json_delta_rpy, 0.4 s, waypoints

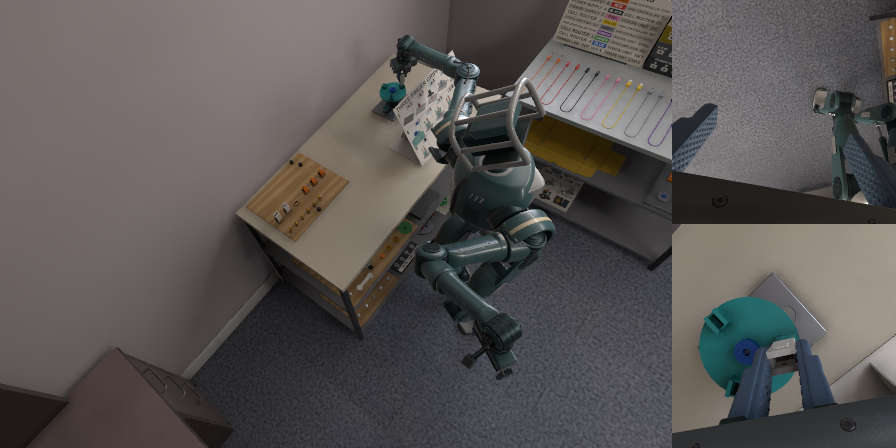R -19 -801 170, -1 -27 -96, -100 0 1, 22. L 314 475 379, 0 0 -100, 0 -100 0, 110. Base. Camera 610 650 1548, -5 -52 -85, -93 34 -15

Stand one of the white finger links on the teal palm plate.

{"right": {"position": {"x": -0.7, "y": -0.7, "z": -3.1}, "grip": 0.11}, "left": {"position": {"x": 0.1, "y": -0.2, "z": -0.2}}, "base": {"forward": 0.2, "left": 0.1, "turn_left": 0.0}}
